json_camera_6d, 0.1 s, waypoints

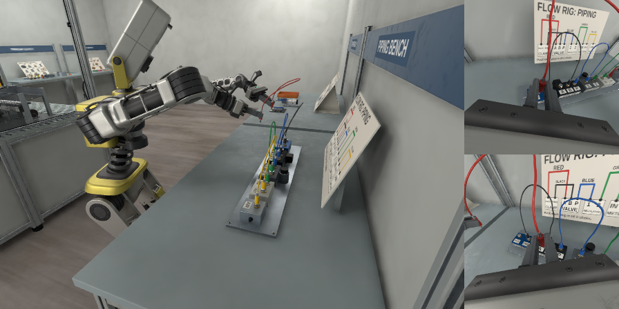R 110 -162 983, 91 31 29, 16 37 -91, 13. L 188 -251 1173, 68 62 -38, -69 36 -63, 12. Base. Camera 497, -2 -91 -42
{"right": {"position": [0.110, -0.162, 0.983], "rotation": [0.391, -0.875, -0.285, 0.164, 0.371, -0.914], "gripper": 0.013}, "left": {"position": [0.188, -0.251, 1.173], "rotation": [0.250, -0.692, -0.677, -0.688, 0.365, -0.628], "gripper": 0.012}, "base": [0.000, 0.000, 0.000]}

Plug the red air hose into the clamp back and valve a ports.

{"right": {"position": [0.142, -0.169, 1.010], "rotation": [0.344, -0.878, -0.333, 0.133, 0.397, -0.908], "gripper": 0.000}, "left": {"position": [0.203, -0.240, 1.163], "rotation": [0.247, -0.740, -0.625, -0.663, 0.341, -0.666], "gripper": 0.000}, "base": [0.000, 0.000, 0.000]}
